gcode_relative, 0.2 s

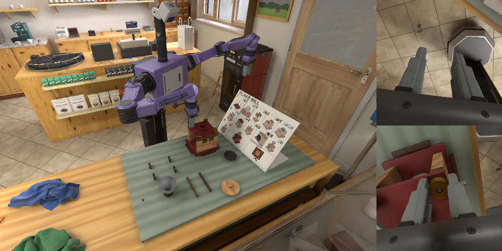R 375 -158 160, 0 0 -100, -80 60 0, 26. L 480 361 323, 0 0 -100, -16 -99 0, 36. Base. Camera 894 -908 816, -47 66 -59, 82 58 -1

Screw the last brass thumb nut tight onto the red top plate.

T1 G91 G1 X0.0 Y0.0 Z0.0 A0.0 B0.0 C23.5 S41.4
